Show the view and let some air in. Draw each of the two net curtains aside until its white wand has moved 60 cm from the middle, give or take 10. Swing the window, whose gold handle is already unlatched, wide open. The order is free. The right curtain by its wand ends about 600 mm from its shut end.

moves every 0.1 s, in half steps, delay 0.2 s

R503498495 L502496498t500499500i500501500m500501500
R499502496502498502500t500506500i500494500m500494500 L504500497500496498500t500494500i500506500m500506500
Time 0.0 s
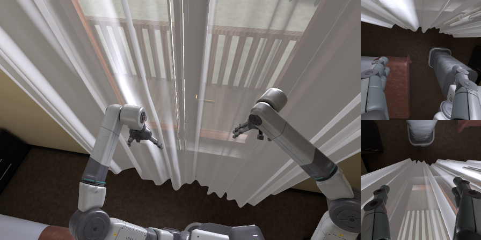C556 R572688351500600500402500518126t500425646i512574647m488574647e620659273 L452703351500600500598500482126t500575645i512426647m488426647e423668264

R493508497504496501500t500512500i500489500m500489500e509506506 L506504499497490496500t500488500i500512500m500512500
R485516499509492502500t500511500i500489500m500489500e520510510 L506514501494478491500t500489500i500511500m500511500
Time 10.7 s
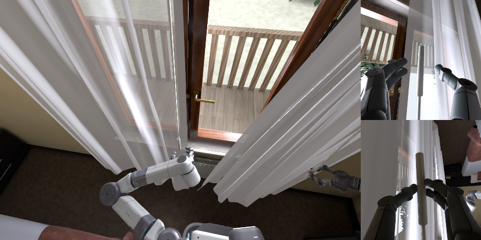C556 R666751330434556550440501420011t500486645i512514645m488514646e690740209 L493752362481561577403500477056t500537646i512464647m488464647e414737304

R486518513
R455516528
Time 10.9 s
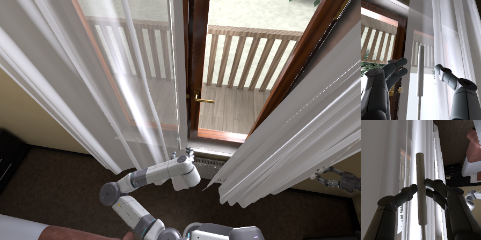C556 R672751329434556550440501420011t500486645i512514645m488514646e690740208 L493752362481561577403500477056t500537646i512464647m488464647e414737304

R431514541
R412512549
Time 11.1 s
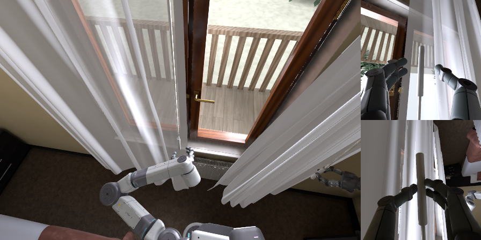C556 R672752330434556550440500420011t500486645i512514645m488514646e690739209 L493752362481561577403500477056t500537646i512464647m488464647e414737304

R407508552
R412506547
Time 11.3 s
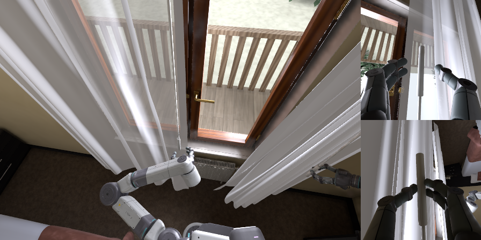C556 R665752334434557550440500420011t500486645i512514646m488514646e691736211 L493752362481561577403500477056t500537646i512464647m488464647e414737304

R428504537
R450504525
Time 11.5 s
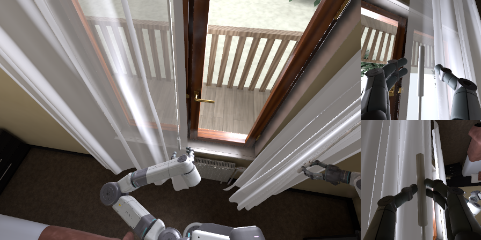C556 R656752339434557549440500420011t500486645i512514646m488514646e692732215 L493752362481561577403500477056t500537646i512464647m488464647e414737304

R468502515t500521489i500483493m500484493
hold
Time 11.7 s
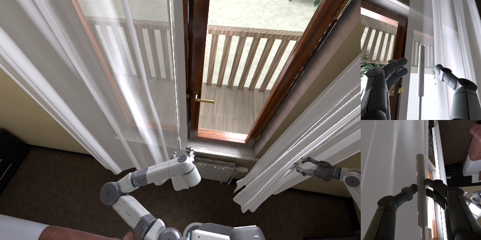C556 R648753344434557549440500420011t500486645i512514646m488513646e692729219 L493752363481561577403500477056t500537646i512464647m488464647e414737304

hold
hold
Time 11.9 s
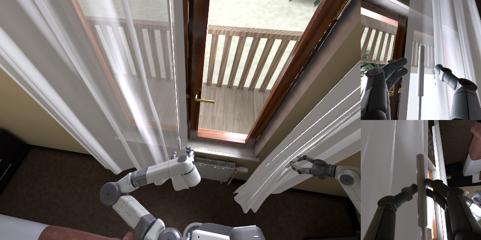C556 R644753346434557549440500420011t500486645i512514646m488513646e693727221 L493752362481561577403500477056t500537646i512464647m488464647e414737304

hold
hold
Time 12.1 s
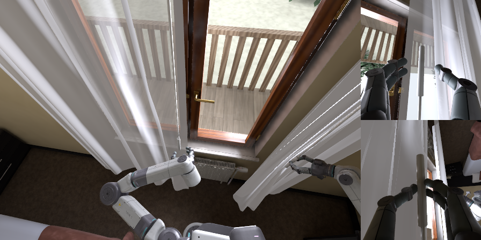C556 R644753346434557549440500420011t500486645i512514646m488513646e693727221 L493752362481561577403500477056t500537646i512464647m488464647e414737304

L496500499
L496502499
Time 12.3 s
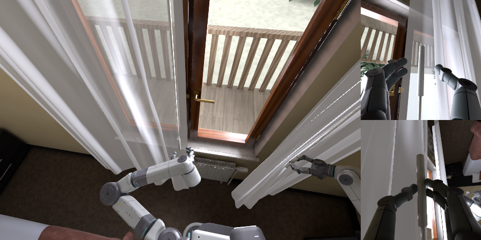C556 R644753346434557550440500420011t500486645i512514646m488513646e693727221 L493752362481561577403500477056t500537646i512464647m488464647e414737304

L496500499
hold
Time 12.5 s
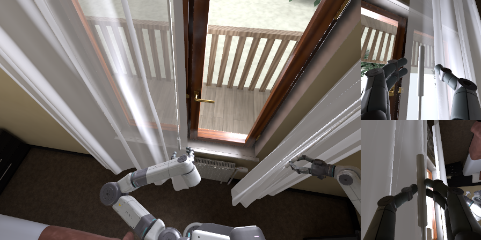C556 R644753346434557550440500420011t500486645i512514646m488513646e693727221 L493752362481561577403500477056t500537646i512464647m488464647e413737303

hold
R498504500
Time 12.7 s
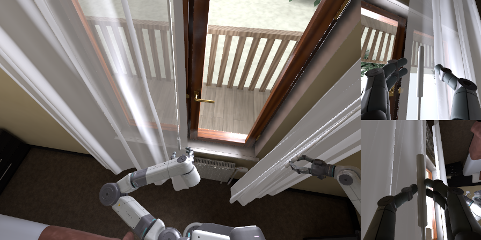C556 R644753346434557550440500420011t500486645i512514646m488513646e693727221 L493752362481561577403500477056t500537646i512464647m488464647e413737303

hold
hold
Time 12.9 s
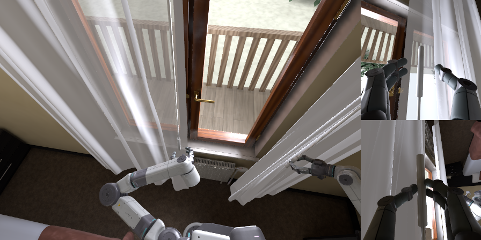C556 R644753346434557550440500420011t500486645i512514646m488513646e693727221 L493752362481561577403500477056t500537646i512464647m488464647e413737303

R500502498
hold
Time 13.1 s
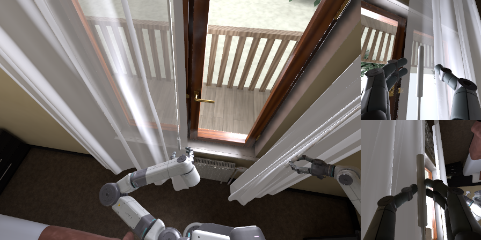C556 R644753346434557550440500420011t500486645i512514646m488513646e693727221 L493752362481561577403500477056t500537646i512464647m488464647e413737303

hold
hold
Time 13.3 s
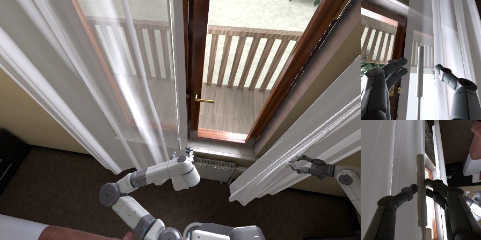C556 R644753346434557550440500420011t500486645i512514646m488513646e693727221 L493752362481561577403500477056t500537646i512464647m488464647e413737303

L500498498
hold
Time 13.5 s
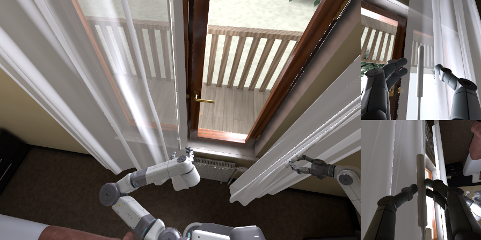C556 R644753346434557550440500420011t500486645i512514646m488513646e693727221 L493752362481561577403500477056t500537646i512464647m488464647e413737303

hold
hold
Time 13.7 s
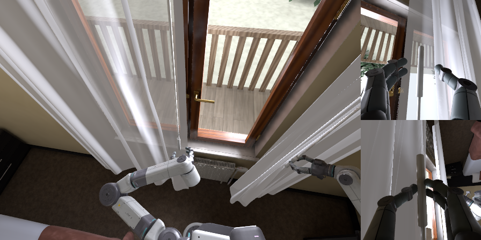C556 R644753346434557550440500420011t500486645i512514646m488513646e693727221 L493752362481561577403500477056t500537646i512464647m488464647e413737303

hold
hold
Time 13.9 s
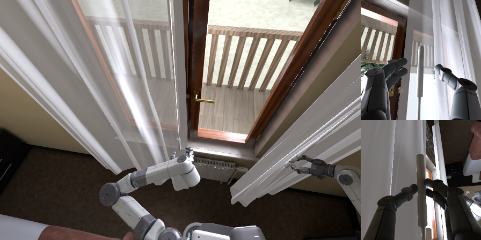C556 R644753346434557550440500420011t500486645i512514646m488513646e693727221 L493752362481561577403500477056t500537646i512464647m488464647e413737303

hold
hold
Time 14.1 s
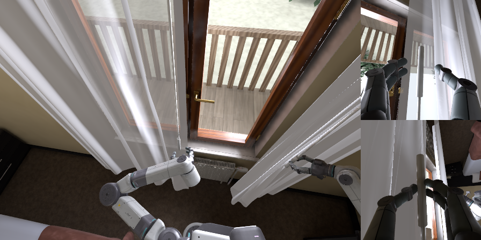C556 R644753346434557550440500420011t500486645i512514646m488513646e693727221 L493752362481561577403500477056t500537646i512464647m488464647e413737303

hold
hold
hold
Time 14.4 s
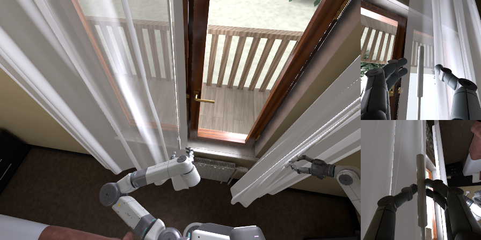C556 R644753346434557550440500420011t500486645i512514646m488513646e693727221 L493752362481561577403500477056t500537646i512464647m488464647e413737303

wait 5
L497498505t500498500i500503500m500503500
Rt500513494i500491496m500492496 L495498515t500495500i500505500m500505500
Rt500494499i500507500m500508500 L492498528t500495500i500505500m500505500
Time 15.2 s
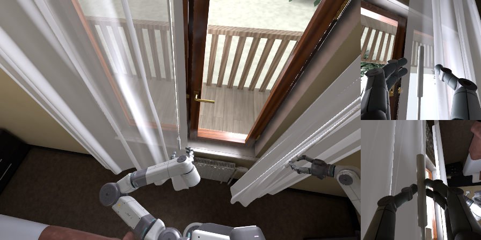C556 R644753346434557550440500420011t500486645i512514646m488513646e693727221 L493752363481561577403500477056t500537646i512464647m488464647e413737303

Rt500481501i500520501m500516501 L489498537500498498500t500495500i500506500m500506500
R503502495t500478501i500522501m500519501 L490496541t500495500i500506500m500506500
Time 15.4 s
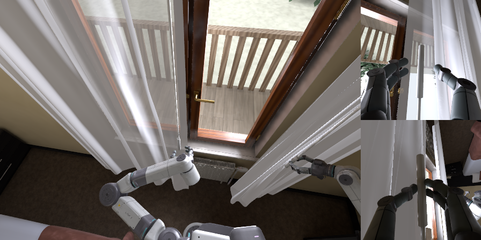C556 R644753346434557550440500420012t500486645i512515646m488514646e693727221 L492752365481561577403500477050t500534646i512467647m488467647e413737303

R511496492t500481501m500517500 L490496539t500495500i500506500m500506500
R524494479t500491500i500507500m500510500 L492496528t500494500i500506500m500506500
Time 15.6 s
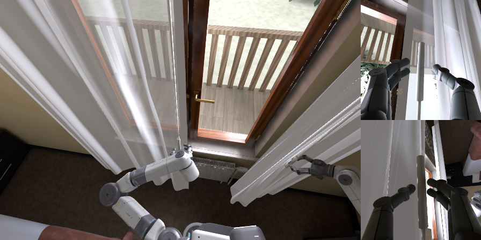C556 R644753346434557549440500420032t500476645i512525646m488523646e693727221 L491753369481562576403500476044t500532646i512470647m488470647e413737303

R538492468 L493498516t500494500i500506500m500506500
R551492453 L497496505t500494500i500506500m500506500
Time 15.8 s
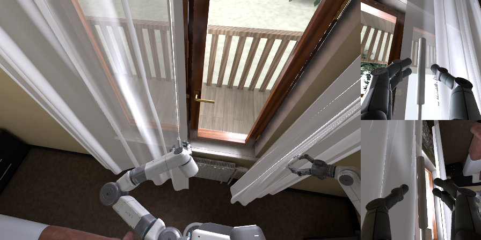C556 R646753345434557549440500420053t500464645i512535647m488533646e692728221 L490752373481562576403500476038t500529646i512474647m488474647e413738303

R558492443e491544455 Lt500494500i500506500m500506500
R551492432e486556452 L500498498t500494500i500506500m500506500e500494502
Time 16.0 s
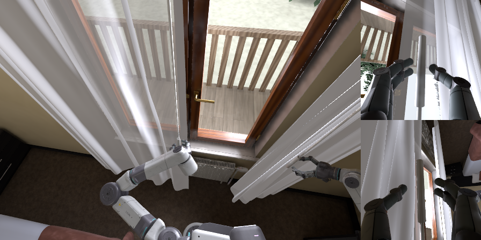C556 R650753341434557550440500420056t500463645i512536647m488536646e692731217 L490752375481562577403500476030t500525646i512478647m488478647e413738303

R534492428e482562453 Lt500494500i500506500m500506500
R508490421498500500500e477558450 Lt500494500i500506500m500506500
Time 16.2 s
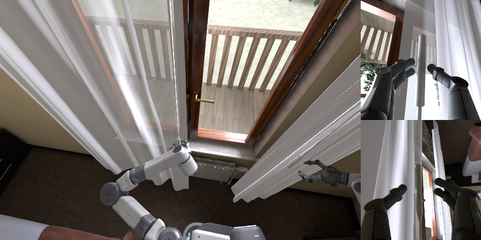C556 R657752335435557550439500420056t500463645i512536647m488536646e691735212 L490752375481561577403500476023t500521646i512481647m488481647e413738303

R481490420496502501500 L496498499498500500500t500494500i500506500m500506500
R454488434493504504500 L493498497t500499500i500501500m500506500
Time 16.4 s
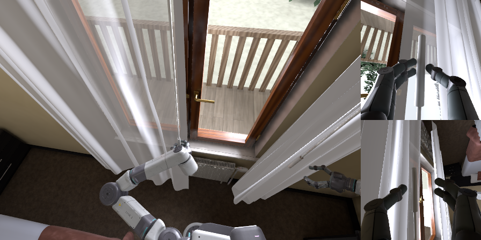C556 R660752327434557550439500420056t500463645i512536647m488536646e689742207 L490752375481561577403500476016t500518646i512484647m488484647e413737303

R432484459489504506500 L487498499t500495498i500505498m500504498
R412480488486506509500 L469498498t500485493i500512495m500510495
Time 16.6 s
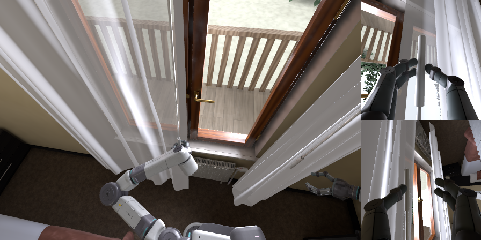C556 R657751319435557550438498421056t500463645i512536647m488536646e686748201 L490752375481562576403500476013t500516646i512486648m488486648e413737303

R397480507482508512500e512478520 L448498496t500477488i500517492m500516492
R391478518478510513500e521464534 L425498495t500476488i500519492m500517492
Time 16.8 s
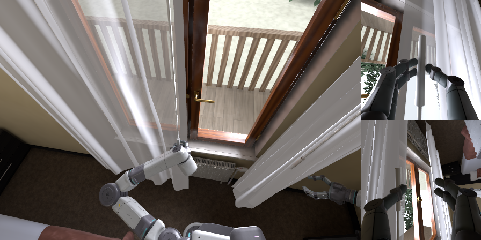C556 R650749316434557549437493423056t500463645i512536647m488536646e685750198 L489752375481562576403500476013t500516646i512486647m488487647e413737303

R390478521479512515500e522454547 L405496493m500517492
R388478521479512515500e524448548 L392496490
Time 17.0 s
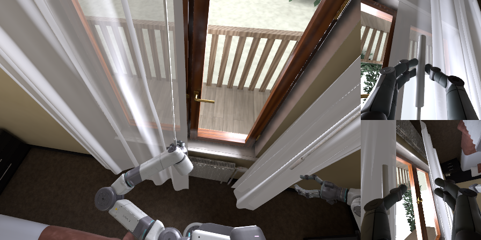C556 R639748317433558547435485425056t500463645i512536647m488536646e686748199 L483752375481562576403500476010t500515645i512487647m488488647e409736298

R388478521480510514500 L385496489i500518492
R389478525480510514500 L384498491
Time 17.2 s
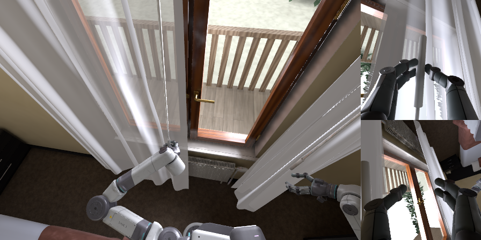C556 R628746320432558545433476430056t500463645i512536647m488536646e688744203 L473752374481562576403500476010t500514645i512487647m488488647e404733288

R391478527479512515500 L384500493
R398480529479514515500 L386500493
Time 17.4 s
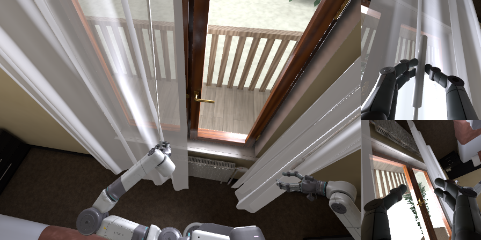C556 R616743322431558543432468435056t500463645i512536647m488536646e690738209 L461751373481562576403500476010t500514645i512487646m488488647e399728275

R403478533480516514500e500420578 L386500493
R413478543483518516500e494422581 L386500493e504472409
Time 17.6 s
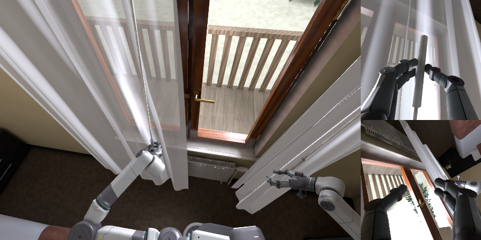C556 R605742325430559541430459441056t500463645i512536647m488536646e692730217 L449751372481562576403500476010t500514645i512487646m488488647e396723262

R424476555483522516500e485422585 L382498492
R436480566481528516500e479430584 L384500491
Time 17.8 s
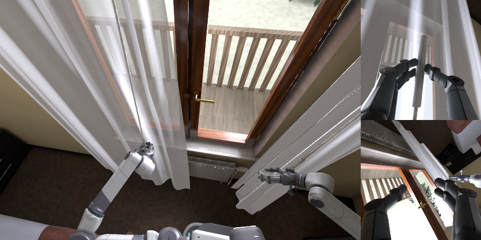C556 R595740329430558541429452448056t500463645i512536647m488536646e692722226 L437751372481562576403499476010t500514645i512487646m488488647e396719251

R444478577483530516500e470430582 L386502493
R448476582483532518500e463432579 L384504493500500498500
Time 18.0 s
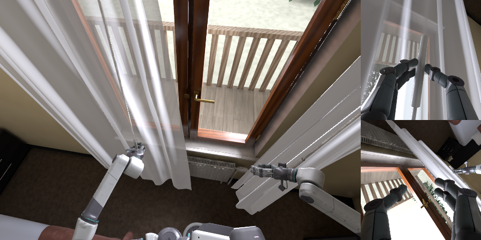C556 R587738335430557543428445457056t500463645i512536647m488536646e691713235 L425750371481562576403500476010t500514645i512487646m488487647e397717243

R450476582485532517500e454430575 L382504494
R450476582485534515500 L382502494
